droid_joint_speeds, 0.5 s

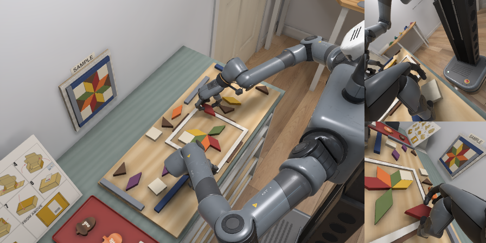R joints 36 55 -55 120 41 -56 31, 529 -77 74, 0 0 -100, 77 63 0, 18, tips 17 22 108, 26 67 110, 6 45 63, -14 42 57. L joints 36 85 -56 123 114 -59 -78, 391 225 45, 1 0 -100, 33 94 0, 36, tips 17 -10 114, 27 -82 115, 6 -44 75, -13 -40 67. Torso joints 675. Camera 133 831 1181, 31 -55 -77, -86 -50 1

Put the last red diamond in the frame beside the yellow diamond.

[0.05, -0.45, -0.17, -0.16, -0.45, -0.27, 0.42, 0.97, 0.000, 0.000, 0.000, 0.000, 0.000, 0.000, 0.000, 0.000, 0.000, 0.000, 0.000, 0.000, 0.00, 0.00, 0.00, 0.00, 0.00, 0.00, 0.01, 0.63, 0.000, 0.000, 0.000, 0.000, 0.000, 0.000, 0.000, 0.000, 0.000, 0.000, 0.000, 0.000, 0.000]
